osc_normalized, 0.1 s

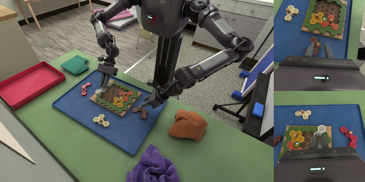R 583 -46 92, 66 17 -73, 25 -97 0, 12. L 522 216 76, 18 -61 -77, -96 -29 0, 36. Base. Camera 950 504 710, -54 -43 -73, -63 78 1

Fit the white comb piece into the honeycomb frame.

[-0.055, -0.004, -0.018, 0.000, 0.000, 0.000, 1.00, 0.004, 0.016, -0.004, 0.002, -0.002, -0.022, 0.35, 0.000, 0.000, 0.000]
